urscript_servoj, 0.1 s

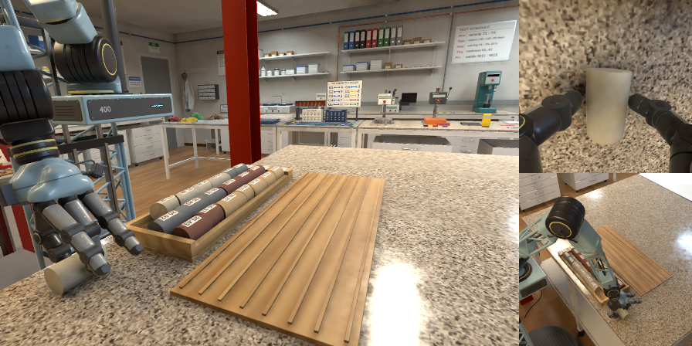R joints 63 45 17 126 -28 2 -23, 460 -377 36, 24 -1 -97, 97 -1 24, 51, tips 0 -38 175, 30 114 166, 0 36 178, -30 115 165. Torso joints 675. Base. Camera 931 -636 301, -41 87 -27, 91 42 -3
servoj([1.1004, 0.7786, 0.2911, 2.1994, -0.4936, 0.0328, -0.4048])
rq_move(170)
set_thumb([0.000, -0.038, 0.175])
set_index([0.030, 0.114, 0.166])
set_middle([0.000, 0.036, 0.178])
set_ring([-0.030, 0.115, 0.165])
set_torso([0.675])
set_base([0.000, 0.000, 0.0000])

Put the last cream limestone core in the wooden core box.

servoj([1.2373, 0.8087, 0.3667, 2.2523, -0.5417, -0.1170, -0.4517])
set_thumb([0.000, -0.037, 0.175])
set_index([0.030, 0.119, 0.162])
set_ring([-0.030, 0.122, 0.159])
